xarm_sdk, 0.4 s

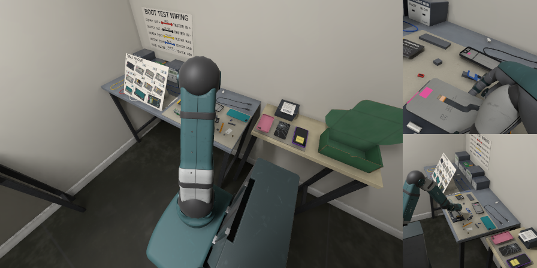R 331 -456 897, 42 -3 -90, -3 -100 1, 45, tips 15 5 124, 15 84 125, 6 44 65. Base. Head -59 50. Camera -21 107 1540, 33 -55 -77, -86 -51 0
arm.set_servo_cartesian([330.8, -456.2, 896.8, 179.2, -25.2, -1.5])
arm.set_gripper_position(395)
arm.move_thumb(15.4, 4.6, 124.2)
arm.move_index(14.9, 84.5, 125.3)
arm.move_middle(6.0, 43.8, 65.1)
base.move(0.0, 0.0, 0.0)
head.move(-59.3, 50.1)

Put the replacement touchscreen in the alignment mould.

arm.set_servo_cartesian([330.7, -456.0, 888.5, 179.7, -24.8, -1.7])
arm.set_gripper_position(263)
arm.move_thumb(15.5, 11.3, 124.3)
arm.move_index(15.3, 78.1, 125.2)
arm.move_middle(6.0, 43.8, 65.0)
base.move(-0.1, 0.0, 0.0)
head.move(-59.2, 50.1)
